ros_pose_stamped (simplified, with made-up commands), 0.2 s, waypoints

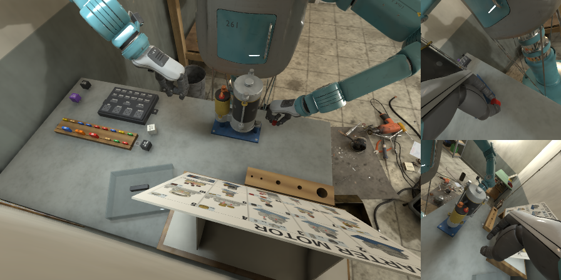R 494 -124 262, 0 0 -100, 11 99 0, 10, tips 15 29 124, 16 64 125, 6 44 74. L 349 174 40, 0 -4 -100, 21 98 -3, 2, tips 15 -34 124, 16 -59 125, 7 -44 70. Base. Camera 847 83 668, -49 -16 -85, -26 97 -4
right_pose: {position: {x: 0.4943, y: -0.1239, z: 0.2619}, orientation: {x: -0.054, y: -0.999, z: 0.001, w: 0.002}}
right_gripper: {position: 0.0098}
right_thumb: {thumb_x: 0.0150, thumb_y: 0.0293, thumb_z: 0.1245}
right_index: {index_x: 0.0155, index_y: 0.0644, index_z: 0.1255}
right_middle: {middle_x: 0.0062, middle_y: 0.0438, middle_z: 0.0741}
left_pose: {position: {x: 0.3487, y: 0.1738, z: 0.0403}, orientation: {x: 0.105, y: 0.994, z: -0.017, w: 0.002}}
left_gripper: {position: 0.0023}
left_thumb: {thumb_x: 0.0152, thumb_y: -0.0337, thumb_z: 0.1239}
left_index: {index_x: 0.0158, index_y: -0.0585, index_z: 0.1250}
left_middle: {middle_x: 0.0067, middle_y: -0.0435, middle_z: 0.0697}
base: {forward: 0.0000, left: 0.0000, turn_left: 0.000}

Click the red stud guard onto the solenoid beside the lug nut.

right_pose: {position: {x: 0.4941, y: -0.1239, z: 0.2619}, orientation: {x: -0.052, y: -0.999, z: -0.001, w: 0.003}}
right_gripper: {position: 0.0091}
right_thumb: {thumb_x: 0.0148, thumb_y: 0.0295, thumb_z: 0.1248}
right_index: {index_x: 0.0154, index_y: 0.0642, index_z: 0.1254}
right_middle: {middle_x: 0.0062, middle_y: 0.0440, middle_z: 0.0740}
left_pose: {position: {x: 0.3565, y: 0.1449, z: 0.2103}, orientation: {x: 0.198, y: 0.980, z: -0.017, w: -0.001}}
left_gripper: {position: 0.0000}
left_thumb: {thumb_x: 0.0172, thumb_y: -0.0518, thumb_z: 0.1180}
left_index: {index_x: 0.0187, index_y: -0.0408, index_z: 0.1183}
left_middle: {middle_x: 0.0068, middle_y: -0.0436, middle_z: 0.0641}
base: {forward: -0.0007, left: 0.0003, turn_left: 0.000}
